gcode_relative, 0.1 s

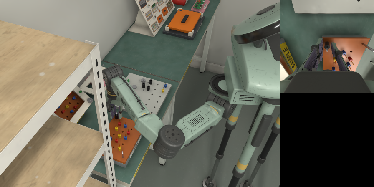R 687 2 55, -1 -1 -100, -95 32 0, 24. Base. Camera 501 899 1094, 6 -71 -71, -100 -8 0

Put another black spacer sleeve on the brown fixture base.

G91 G1 X0.1 Y0.1 Z1.8 A0.0 B0.0 C0.0 S24.4
